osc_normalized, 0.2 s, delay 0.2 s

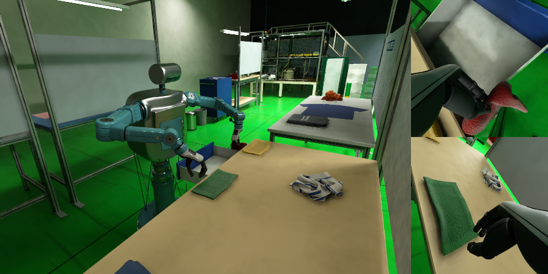R 555 -264 913, 0 0 -100, 82 58 0, 23, tips 15 27 124, 21 66 125, 4 66 125. L 396 440 797, -2 52 -85, -3 85 52, 3, tips 14 -30 125, 21 -48 125, 4 -48 124. Base. Camera 1155 -978 1435, -57 75 -34, 81 59 -3

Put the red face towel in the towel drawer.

[0.000, 0.000, 0.000, 0.000, 0.000, 0.000, 0.52, 0.000, 0.000, 0.000, 0.000, 0.000, 0.000, 0.000, 0.000, 0.000, 0.006, -0.152, -0.105, 0.027, -0.008, 0.002, 1.00, 0.000, 0.000, 0.000, 0.000, 0.000, 0.000, 0.000, 0.000, 0.000, 0.000, 0.000, 0.000]
